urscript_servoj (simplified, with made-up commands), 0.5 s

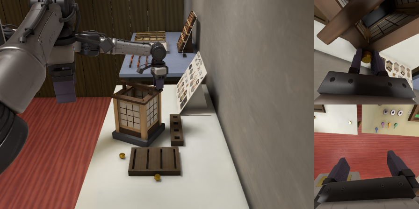R joints 109 57 -74 134 121 -105 77, 320 -227 590, 0 0 -100, 9 -100 0, 94. L joints 72 45 -79 48 82 -81 12, 634 494 268, -1 -1 -100, -17 99 -1, 25. Torso joints 475. Base. Camera 435 -863 854, 12 88 -45, 99 -15 -2
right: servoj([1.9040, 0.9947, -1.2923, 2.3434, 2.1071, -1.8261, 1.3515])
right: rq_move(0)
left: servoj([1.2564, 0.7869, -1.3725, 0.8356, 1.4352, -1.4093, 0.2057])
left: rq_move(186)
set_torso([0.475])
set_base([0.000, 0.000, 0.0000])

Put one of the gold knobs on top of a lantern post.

right: servoj([1.9021, 0.9955, -1.2933, 2.3456, 2.1048, -1.8243, 1.3518])
left: servoj([1.2557, 0.7897, -1.3822, 0.8473, 1.4289, -1.4002, -0.9620])
left: rq_move(212)
set_torso([0.476])
